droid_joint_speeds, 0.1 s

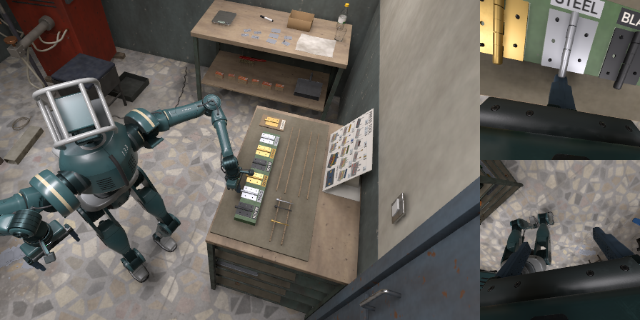R joints 19 118 15 126 -47 100 -141, 256 -328 350, 0 0 -100, 0 -100 0, 110. L joints 91 70 -109 106 -107 66 62, 458 375 46, 22 9 -97, 35 -94 -1, 0. Torso joints 419. Base. Camera 888 -287 1317, -33 51 -79, 80 60 5

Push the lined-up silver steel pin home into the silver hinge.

[0.06, -0.03, -0.03, 0.02, 0.00, 0.03, 0.01, 0.00, 0.04, 0.13, 0.02, 0.26, -0.06, 0.10, 0.11, 1.00, 0.000, 0.004, 0.001, -0.01]
